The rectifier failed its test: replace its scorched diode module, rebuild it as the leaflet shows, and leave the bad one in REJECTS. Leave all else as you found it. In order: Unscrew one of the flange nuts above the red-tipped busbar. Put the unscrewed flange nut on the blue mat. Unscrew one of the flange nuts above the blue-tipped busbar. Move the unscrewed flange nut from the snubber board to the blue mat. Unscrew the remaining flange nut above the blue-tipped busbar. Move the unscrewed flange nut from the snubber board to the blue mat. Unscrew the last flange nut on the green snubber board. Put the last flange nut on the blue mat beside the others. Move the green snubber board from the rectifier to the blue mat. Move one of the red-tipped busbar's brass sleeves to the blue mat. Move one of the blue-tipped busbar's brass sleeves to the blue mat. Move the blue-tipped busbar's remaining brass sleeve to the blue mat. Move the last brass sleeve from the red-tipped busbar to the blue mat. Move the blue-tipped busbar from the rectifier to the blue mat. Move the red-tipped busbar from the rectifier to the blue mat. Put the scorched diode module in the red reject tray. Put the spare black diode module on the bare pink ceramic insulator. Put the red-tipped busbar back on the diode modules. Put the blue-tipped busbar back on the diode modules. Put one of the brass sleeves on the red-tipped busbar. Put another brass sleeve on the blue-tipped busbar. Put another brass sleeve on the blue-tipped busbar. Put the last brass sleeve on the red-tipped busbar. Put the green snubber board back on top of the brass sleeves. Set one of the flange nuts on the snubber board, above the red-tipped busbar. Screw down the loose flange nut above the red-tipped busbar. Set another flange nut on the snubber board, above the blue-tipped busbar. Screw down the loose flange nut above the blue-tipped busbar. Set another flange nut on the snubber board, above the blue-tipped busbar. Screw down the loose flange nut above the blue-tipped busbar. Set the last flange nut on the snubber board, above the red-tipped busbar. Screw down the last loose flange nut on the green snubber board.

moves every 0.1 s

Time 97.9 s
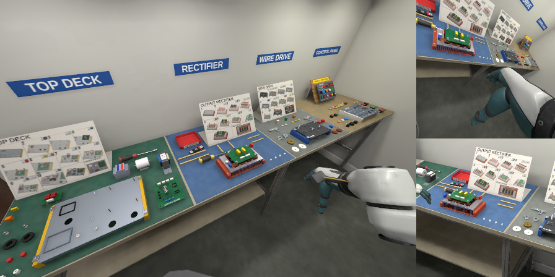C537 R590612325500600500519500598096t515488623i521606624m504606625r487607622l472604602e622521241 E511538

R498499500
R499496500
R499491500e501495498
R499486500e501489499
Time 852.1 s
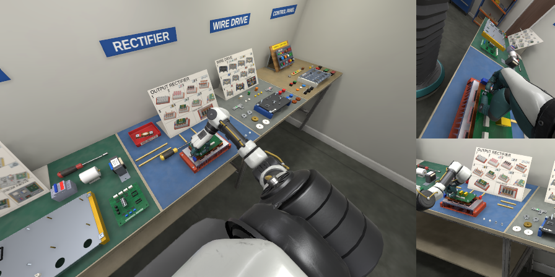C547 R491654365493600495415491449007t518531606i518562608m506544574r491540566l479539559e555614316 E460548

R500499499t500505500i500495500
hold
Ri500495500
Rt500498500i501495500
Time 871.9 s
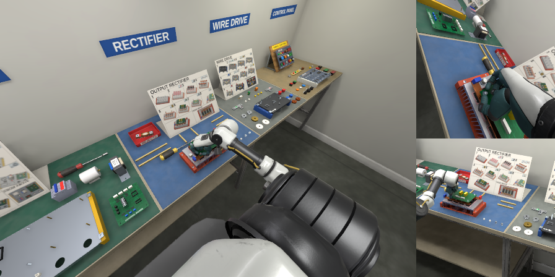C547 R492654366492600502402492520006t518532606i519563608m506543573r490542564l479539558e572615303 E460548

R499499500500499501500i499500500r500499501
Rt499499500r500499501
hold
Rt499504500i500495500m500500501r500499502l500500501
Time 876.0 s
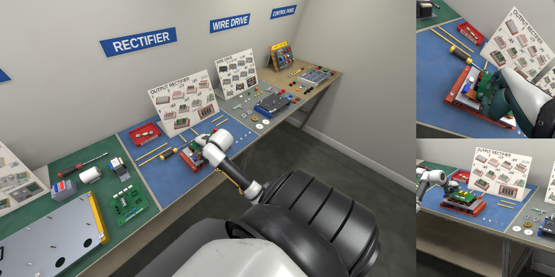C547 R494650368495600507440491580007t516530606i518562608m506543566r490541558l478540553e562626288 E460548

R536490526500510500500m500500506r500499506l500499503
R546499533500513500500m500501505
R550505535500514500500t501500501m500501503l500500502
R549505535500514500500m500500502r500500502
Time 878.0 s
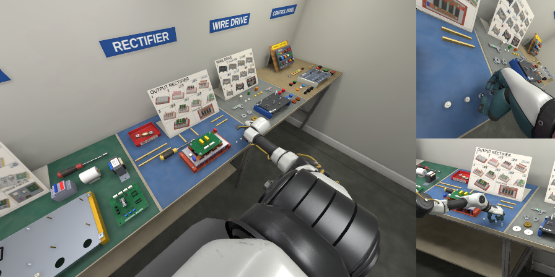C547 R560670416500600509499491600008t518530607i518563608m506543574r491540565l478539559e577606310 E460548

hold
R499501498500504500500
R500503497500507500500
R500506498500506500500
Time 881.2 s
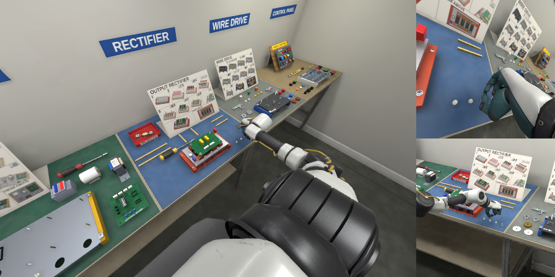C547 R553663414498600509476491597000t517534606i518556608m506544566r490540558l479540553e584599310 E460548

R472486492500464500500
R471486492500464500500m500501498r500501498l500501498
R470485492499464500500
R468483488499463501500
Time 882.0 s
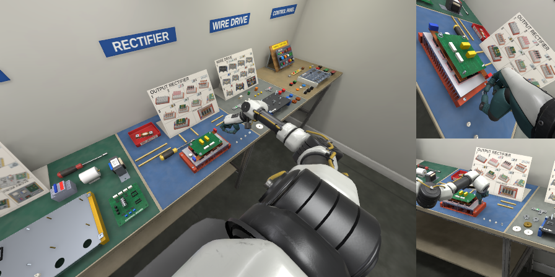C547 R527650399492600503405491530001t517534606i518556609m506545563r490543556l478542551e583591319 E460548

R467477460499480500500
R478492471499488500500
R487506484499493501500
R494509494
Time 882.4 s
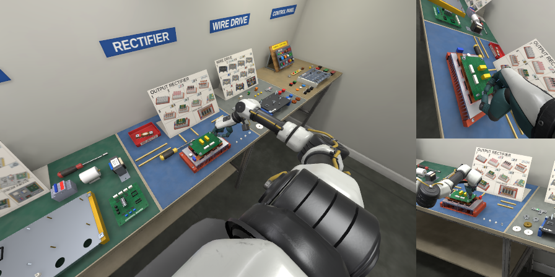C547 R517646388492600501401492510001t517534606i518556609m506545563r490543556l478542551e584590319 E460548

R497505498
hold
R499500498
hold
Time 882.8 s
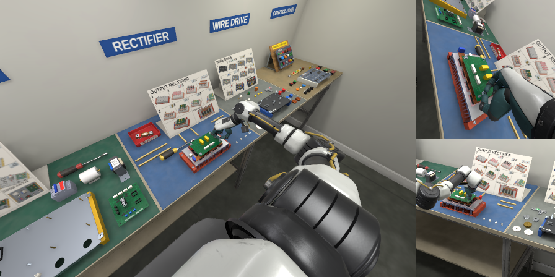C547 R516648387491600501401491509001t517534606i518556609m506545563r490543556l478542551e583592318 E460548

hold
R499503500
R499507500
R499508500
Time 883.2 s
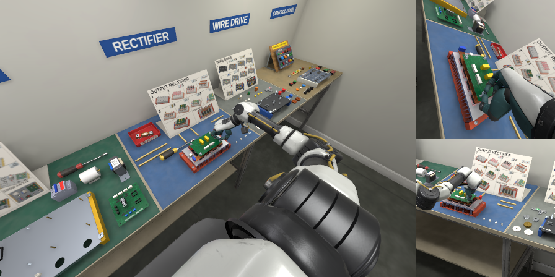C547 R516650387491600500401491509001t517534606i518556609m506545563r490543556l478542551e582593318 E460548

R500506500
R500504499
R499503499
hold
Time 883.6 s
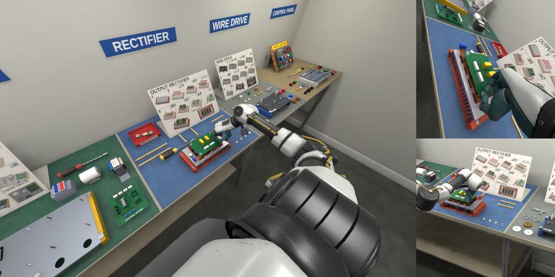C547 R516653387491600500401491509001t517535606i518556609m506545563r490543556l478542551e581595317 E460548

hold
hold
R501499499501513499500
R501499499501525499500
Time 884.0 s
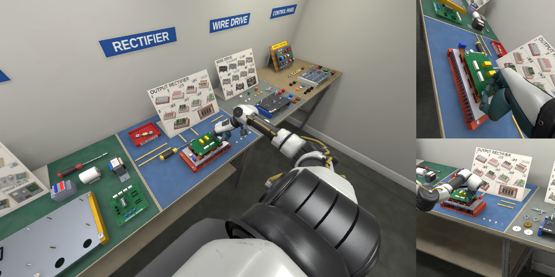C547 R517653387492600501402492516001t518535606i518556608m506545563r490543556l478542551e582595316 E460548

R502499498500531500500t500503499i501495497m500500501r500500501l500500501
R501499498500532500500m500500502r500499502l501499502
R501499498500532500500
R500499498500531501500
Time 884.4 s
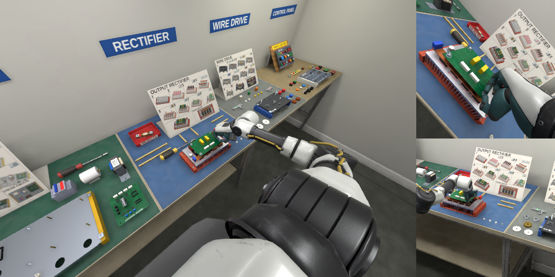C547 R517653388494600505418492557001t517535606i518556609m506545564r490542557l479541552e589593310 E460548

R500498498501532501500
R500499498501535500500
R500499497501540499500
R500499497500545500500t501504498i501494496
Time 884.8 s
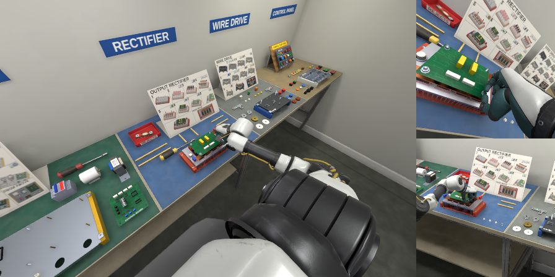C547 R518653387496600508455491589001t517535606i518556608m506545565r490542558l479541552e584606302 E460548

R500499498500551500500
R500499497500557500500t502505497i502493495m500500499r500501499l500501499
R499499497500561499500t501507497i501494497
R497499497500560499500
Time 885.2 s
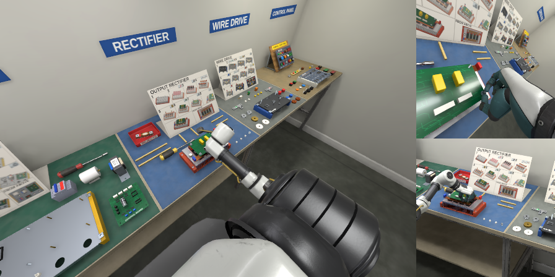C547 R519653387502600508531492595001t517534606i519556608m507545564r490543557l478542552e555626295 E460548

R496498497500541499500
R497498498500518499500
hold
hold
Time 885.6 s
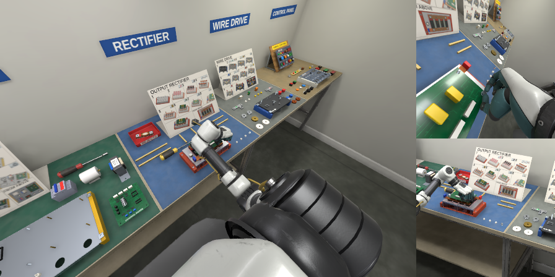C547 R519653386505600507563491577000t516535607i519556608m507545564r490543557l478542552e541628297 E460548

Rr500500499
Rt502503498i500498498m500500502r500499502l501499502
Rt502498500i500504499m500499507r500499504l500499503
Rt502496501i499506500m500499505r500498508l500498504
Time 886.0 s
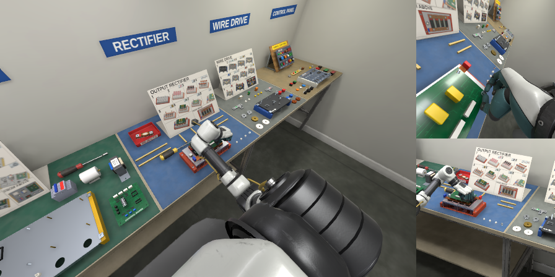C547 R519653386506600507563491577000t516535606i519557607m507544566r490542559l479541553e540628297 E460548

R498498500i499506500m500500507l500499503
Rt501497500m500500505r500499505
R500499500500491500500t500499499i500501500m500499503l500500502
R500497501500469500500t500500499m500500502
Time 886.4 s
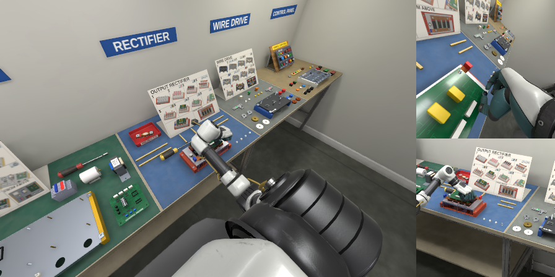C547 R519653387505600507559491580007t518531607i518563607m507543573r490540566l478540557e542628297 E460548

R501496501500450500500l500500502
R501496501500441500500
R499497500500441500500
R497497499500445501500l501500501
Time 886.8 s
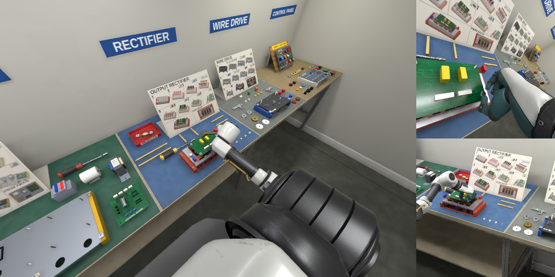C547 R518652388500600509487491599007t518531606i518563608m507543574r490540566l478540558e572617298 E460548

R496498499500450501500
R497498500500457501500
R498498501500464501500l500499501
R498498501499468501500
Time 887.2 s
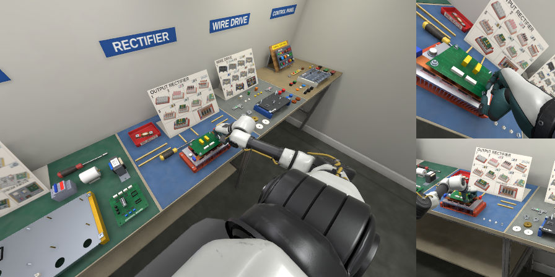C547 R517652387495600507431492572007t518531606i518563608m507543574r490540566l479540559e589597307 E460548

R498499500499469500500
R499499500500469500500
R499499500500469501500
R498499500499469501500
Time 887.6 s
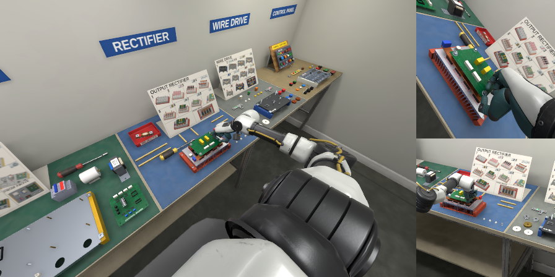C547 R517653387493600504407492536007t518531606i518563608m507543574r490540566l479539560e587592314 E460548

R497499499499471500500
R497498499500482500500
R498498499500493500500
hold
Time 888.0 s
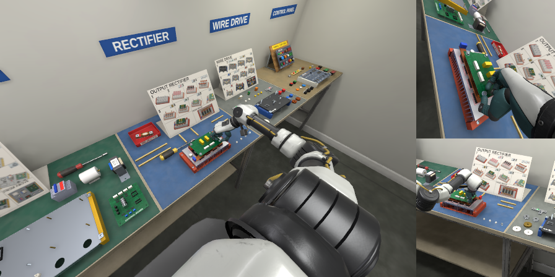C547 R516653387492600501401492509007t518531606i518563608m507543574r490540566l479539560e581596317 E460548

R500498498500500500500
hold
hold
Rt500505500i500495500
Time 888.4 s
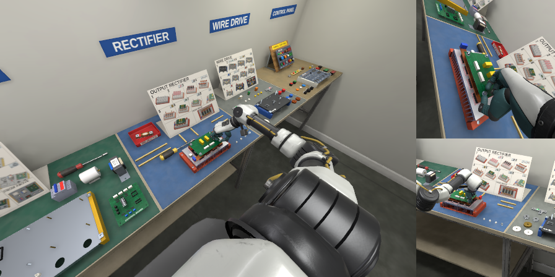C547 R516653387492600501401492509007t518531606i518563608m507543574r490540566l479539560e581596317 E460548

hold
Ri501495500
Rt500498500i501495500
Ri500497500
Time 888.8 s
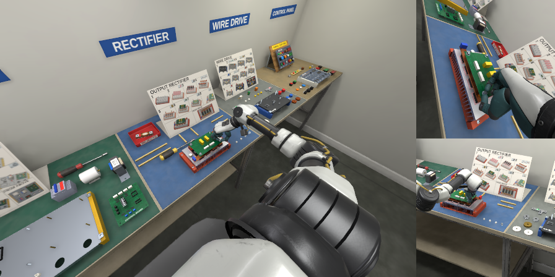C547 R516653387492600501401492509002t517534607i519557608m507543574r490540566l479539560e581595317 E460548

Rt500502498i500497498m500500499r500500499l500500499
R500500499500503500500m500500497r500500497l500501498
R501500500500514500500t501505498i501496498l501500497
R501499500500525500500t501505498m500500497r500500497l501501497
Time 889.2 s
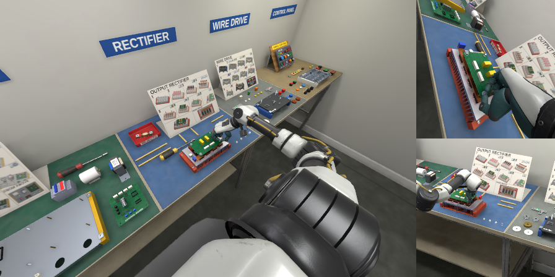C547 R517653387492600501402492517001t518534606i519556607m507544572r490540564l479539558e583594316 E460548

R501499499500531500500i501495498m500500497r500500497
R500500499501532500500t500506497i501494497m500500497r500500497l500500498
R500500498501532500500m500500497l500500498
R500499498500531500500t501507497i501493497m500500497r500501498
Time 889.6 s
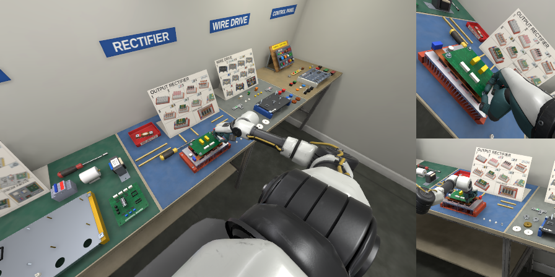C547 R517653388493600505419492558001t517534606i519556607m507544568r490540561l479540555e589593310 E460548

R500499499500532500500t501508496i501492496l500501498
R500500499501535500500m500501498
R500500498501540500500t502509495i502491496r500501499
R500500498500545500500
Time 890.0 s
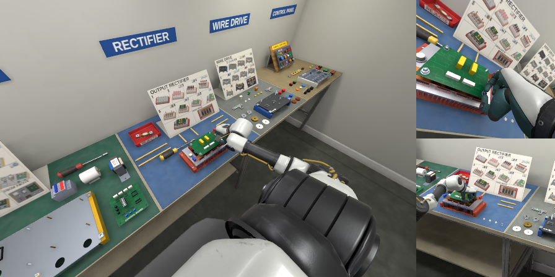C547 R517653387496600508457491590001t517534607i519556608m507544566r490541559l478541553e584607302 E460548

R500500499500552500500t502511494i502490494m500500499r500501498
R499500498500557499500
R499500498500560499500t501512493i501490494m500500499r499501498l500501499
R498500498500559499500
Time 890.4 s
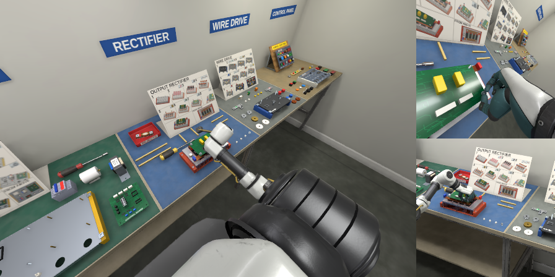C547 R518653387502600508533492594002t518534607i519556607m507545565r490542557l478541553e554626295 E460548

R498500498500539499500
R498500499500516499500t501513493i502489494m500500499l500500499
hold
hold
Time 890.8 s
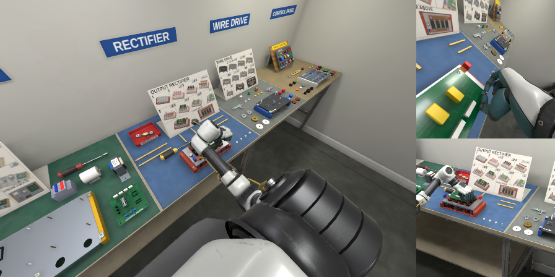C547 R519653387505600507563491577001t517534607i521556608m507545564r490542557l478542551e541628297 E460548

Rt501511494i500490494
Rt501504498i499496498
Rt501499500i500501500
Rt501496501i500503500
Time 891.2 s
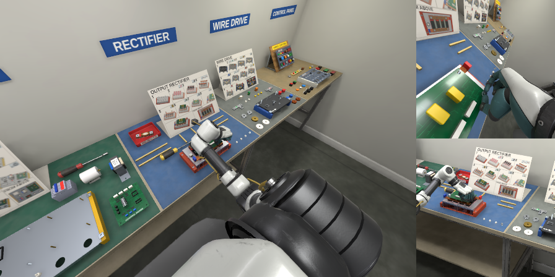C547 R518653387505600507563491577002t516534607i520556608m507545563r490543557l478542551e540628297 E460548

Rt501495500i501504500
Ri500503500
Rt500500499i499504500m500499503r500500502l500500501
Rt500502500m500500506r500499504l501497503
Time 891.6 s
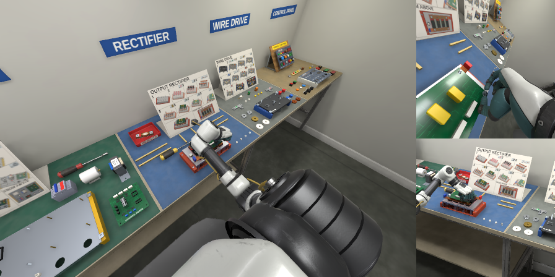C547 R518653386505600507563491577008t517529607i520561608m507544564r490542557l478542551e540628297 E460548

R500498499500497500500i498502500m500499507l501498505
R500497500500479500500m499500506r501497504l501499503
R501496501500456500500m499500505r500498504l500500502
R501495501500443500500l500500502
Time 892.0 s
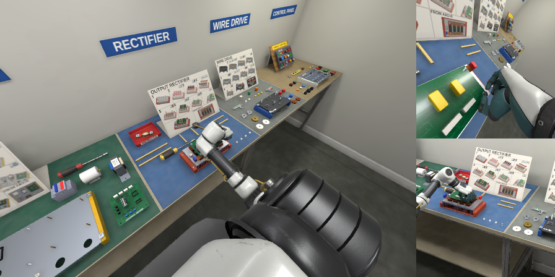C547 R519653387504600508538491592007t517531607i518563608m506544572r490540562l478539556e552627295 E460548

R500496500500440500500r500500502
R498497500500443501500r500500502l501500502
R497498500500448501500
R496497500500454501500r500501501l500500502
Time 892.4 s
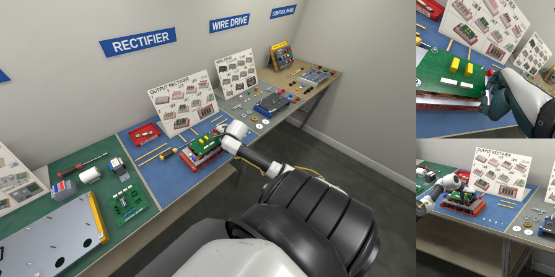C547 R517653388498600508459492591007t517531607i518563608m506544574r490539565l479539558e582608301 E460548

R497497500500461501500r500501501l500500501
R498498500500467501500
R498499501500469501500
R499499501500469501500
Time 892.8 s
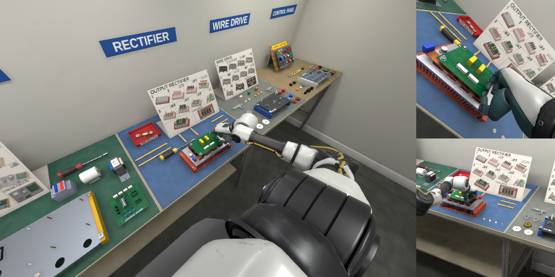C547 R517653387494600505420492559007t517531607i518563608m506544574r490540566l478539559e590593310 E460548

R499499501500469500500
R498499500500468500500
R497499499499468500500
R497498499499477501500
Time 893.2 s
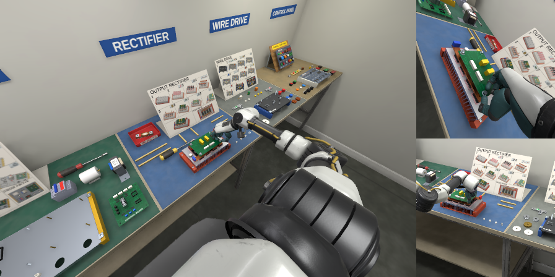C547 R517653387492600502402492518007t517531607i518563608m506544574r490540566l478539559e583594316 E460548

hold
R500498498500498500500
hold
Rt500502500i500498500
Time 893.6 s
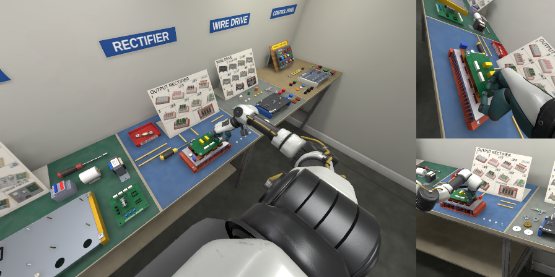C547 R516653387491600501401491509007t517531607i518563608m506544574r490540566l478539559e581595317 E460548

Rt500505500i500495500
R499499500
Ri500495500
Rt500497500i501495500
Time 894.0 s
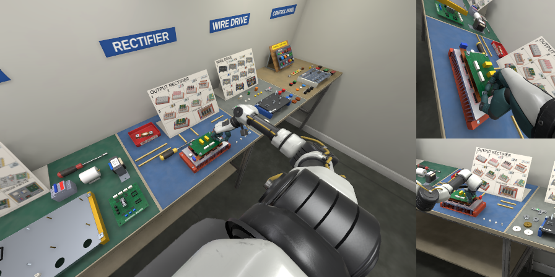C547 R516653387491600501401491509001t517535607i518558608m506544574r490540566l478539559e581596317 E460548

Ri501495500
Rt501502498i501497498
Rt501505497i501497497m500500498r500500498l500500498
Rt501507497i501495497m500500497r500500497
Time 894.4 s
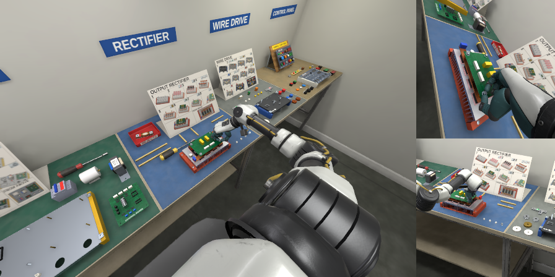C547 R516653387491600501401491509002t518534606i519556608m506544573r490540565l478539558e581596317 E460548

R500499499500509500500r500500497l501500497
R501499499500521499500t500507497i500493496m500500497r500500497
R502499498500529499500i501492496m500500497r500500497l501501498
R501498498501531500500t501508497m500500497l500501498
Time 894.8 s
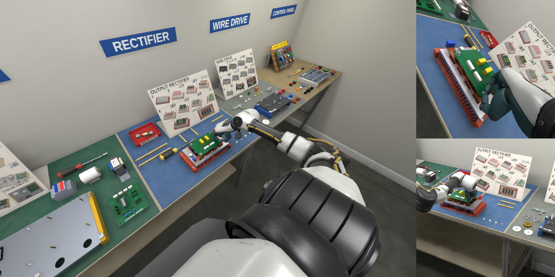C547 R517653388493600503408492539000t517535606i519557608m506544569r490540561l479540555e586593314 E460548

R501498498501532500500i502491495m500500497r500501498
R500499498501531500500
R500499498501532500500t502509495i502489493m500500498r500501498l500501498
R500499498500533500500
